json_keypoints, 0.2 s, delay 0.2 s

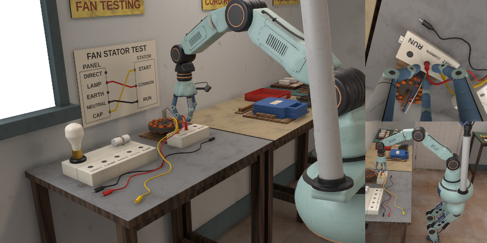R 599 -93 98, 0 0 -100, -4 100 0, 28, tips 0 -22 146, 19 11 146, -19 11 146. Base. Camera -407 1021 517, 65 -71 -28, -74 -67 -5
{"arm": {"points": [598.2, -93.0, 218.0, 599.7, -117.6, 98.1, 597.8, -69.4, 97.9], "thumb": [0.0, -22.0, 146.4], "index": [19.0, 11.0, 146.5], "middle": [-19.2, 11.3, 146.3]}, "base": [0.0, 0.0, 0.000]}

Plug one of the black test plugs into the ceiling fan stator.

{"arm": {"points": [591.8, -86.8, 248.6, 590.6, -117.0, 130.0, 588.8, -68.2, 127.6], "thumb": [0.0, -21.6, 146.8], "index": [19.0, 11.1, 146.4], "middle": [-19.3, 11.2, 146.3]}, "base": [0.1, -0.1, 0.000]}
